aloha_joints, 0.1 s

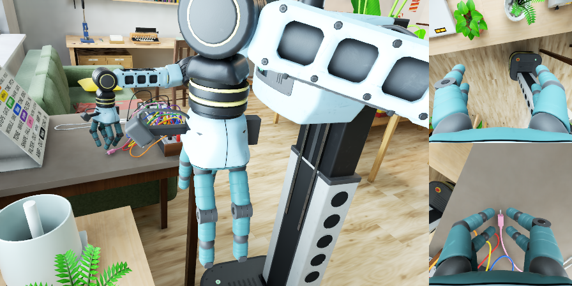R joints 37 36 -35 74 50 -88 61, 541 -306 49, 6 6 -100, 72 -70 0, 17, tips 18 -17 131, 19 17 131, -19 17 131, -19 -17 131. L joints 90 88 -78 123 -83 101 -55, 368 362 291, 0 0 -100, 0 -100 0, 112, tips 19 66 131, 19 -66 131, -19 -66 131, -19 66 131. Torso joints 759. Base. Camera 453 622 525, -28 -85 -46, -96 27 8
[1.572, 1.544, -1.353, 2.143, -1.451, 1.754, -0.960, 1.00, 0.019, 0.066, 0.131, 0.019, -0.066, 0.131, -0.019, -0.066, 0.131, -0.019, 0.066, 0.131, 0.654, 0.635, -0.616, 1.287, 0.870, -1.533, 1.058, 0.16, 0.018, -0.017, 0.131, 0.019, 0.017, 0.131, -0.019, 0.017, 0.131, -0.019, -0.017, 0.131, 0.759, 0.000, 0.000, 0.000]

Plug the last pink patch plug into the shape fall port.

[1.572, 1.545, -1.353, 2.145, -1.451, 1.754, -0.960, 1.00, 0.019, 0.066, 0.131, 0.019, -0.066, 0.131, -0.019, -0.066, 0.131, -0.019, 0.066, 0.131, 0.643, 0.600, -0.635, 1.215, 0.845, -1.466, 1.021, 0.16, 0.018, -0.017, 0.131, 0.019, 0.017, 0.131, -0.019, 0.018, 0.131, -0.019, -0.017, 0.131, 0.759, 0.000, 0.000, 0.000]
